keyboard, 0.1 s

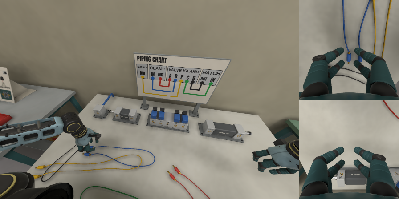R 465 471 113, 0 100 0, -98 0 19, 22, tips 19 -19 131, 19 19 131, -19 19 131, -19 -19 131. L -329 577 239, 0 100 0, -9 0 -100, 23, tips 19 20 131, 19 -19 131, -19 -19 131, -19 19 131. Base. Head 11 43. Camera 629, 0 68 73, 100 0 0

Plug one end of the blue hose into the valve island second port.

L> a1 f10 w1 q2 l1
